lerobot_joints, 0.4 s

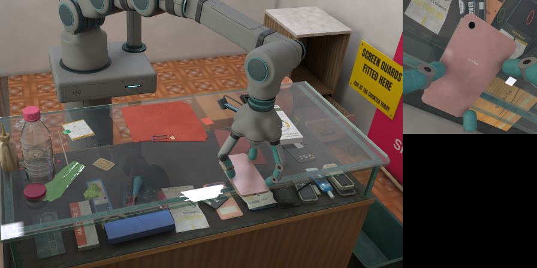R joints -28 58 5 35 0 82 -62, 720 290 25, 0 0 -100, 1 100 0, 90, tips 0 -48 179, 50 31 179, -51 30 180. Camera 1498 -181 734, -76 32 -57, 35 94 7
{"j1.pos": -27.7, "j2.pos": 57.8, "j3.pos": 5.0, "j4.pos": 35.4, "j5.pos": 0.0, "j6.pos": 82.0, "j7.pos": -61.6, "grip.pos": 49, "thumb_x.pos": 0.0, "thumb_y.pos": -47.6, "thumb_z.pos": 179.3, "index_x.pos": 49.8, "index_y.pos": 31.0, "index_z.pos": 179.0, "middle_x.pos": -50.5, "middle_y.pos": 29.7, "middle_z.pos": 179.6}

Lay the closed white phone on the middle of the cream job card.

{"j1.pos": -27.6, "j2.pos": 57.9, "j3.pos": 5.0, "j4.pos": 35.3, "j5.pos": 0.0, "j6.pos": 81.9, "j7.pos": -61.6, "grip.pos": 48, "thumb_x.pos": 0.0, "thumb_y.pos": -47.2, "thumb_z.pos": 179.3, "index_x.pos": 50.3, "index_y.pos": 30.4, "index_z.pos": 179.0, "middle_x.pos": -50.9, "middle_y.pos": 29.2, "middle_z.pos": 179.6}
